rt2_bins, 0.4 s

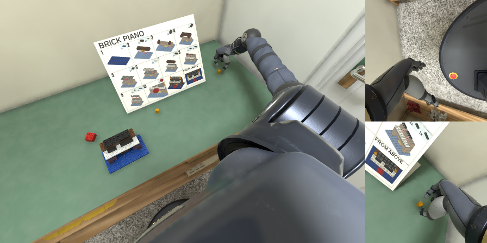R 476 -669 849, 0 0 -100, 99 -12 0, 17, tips 15 24 124, 16 69 125, 6 44 74, -10 41 66, -21 39 59. L 32 271 460, -72 -21 -66, -53 -44 72, 96, tips 15 12 123, 21 -106 124, 4 -106 125, -13 -107 122, -28 -104 102. Base. Head -43 58. Camera 100 -48 1436, 39 -36 -85, -69 -73 0

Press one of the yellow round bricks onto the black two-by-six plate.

0 128 127 110 128 128 128 221 128 131 128 128 125 128 128 128 128 128 128 128 128 128 128 128 128 128 128 128 128 0 128 128 128 128 128 128 128 128 128 128 128 128 128 128 128 128 128 128 128 128
